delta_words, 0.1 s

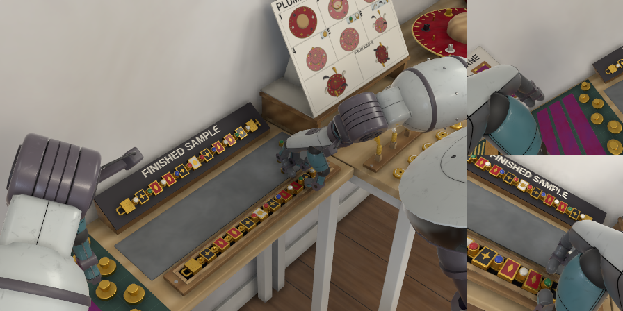R 116 887 952, -8 99 -8, -69 0 72, 15, tips 24 33 133, 26 83 135, 9 54 88. L -280 610 531, 0 100 0, 73 0 -69, 119, tips 22 14 152, 30 -130 154, 6 -130 154. Base. Camera 1689, -3 64 76, 100 5 0

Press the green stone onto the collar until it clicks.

R right 1 up 6 close 3t500502500i500498500m500501504 B500500500
